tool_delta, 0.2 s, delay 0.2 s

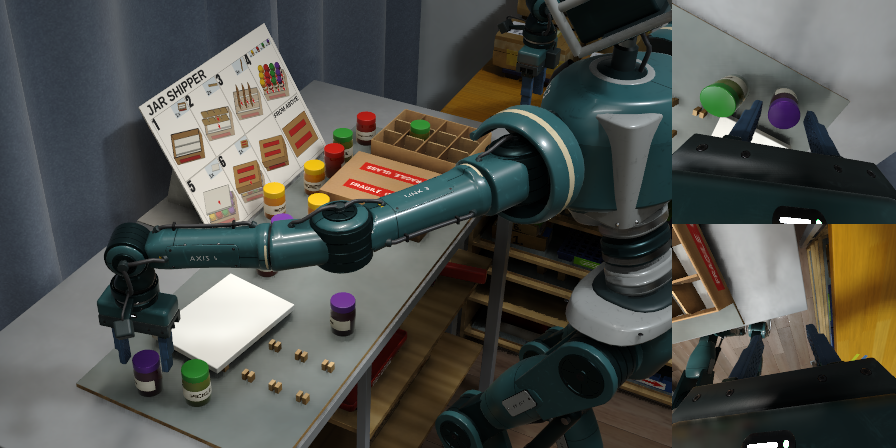R 416 995 1889, 0 100 0, 51 0 86, 60. L -293 1047 1128, 0 100 0, -97 0 26, 59. Base. Camera 1120, 0 58 82, 100 0 0

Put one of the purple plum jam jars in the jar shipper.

R500500500 L500500505500500500500 B500500500
